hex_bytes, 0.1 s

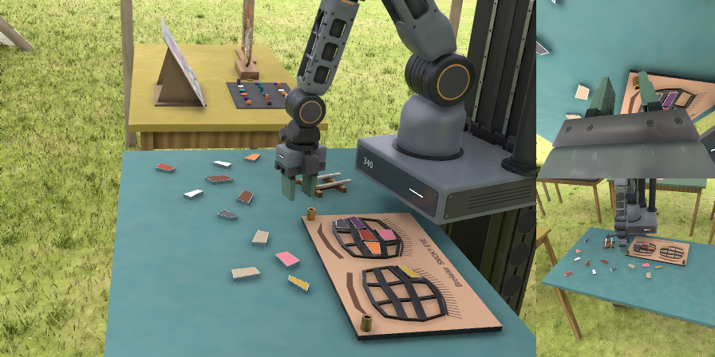R 95 572 1256, 0 100 -1, 87 0 49, 39. Base. Camera 1441, 2 40 92, 100 -5 0

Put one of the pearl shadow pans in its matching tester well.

9427DF7F580280478296A800800800
